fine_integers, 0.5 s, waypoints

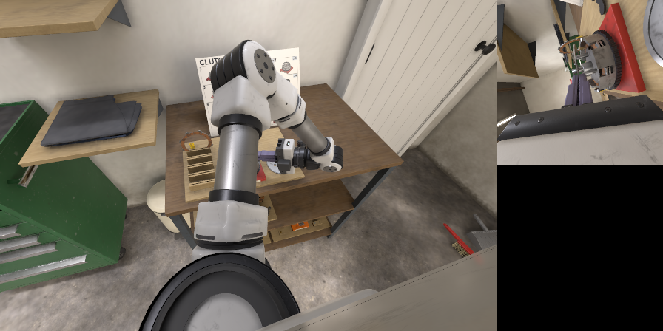R 652 -175 103, 53 82 -23, -13 -20 -97, 1. Camera 243 -22 582, 61 -18 -77, -29 -96 0
65242,-17528,10303,-17528,5135,-4076,139

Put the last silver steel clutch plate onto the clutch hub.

65344,-17552,9135,-17527,5179,-4052,13
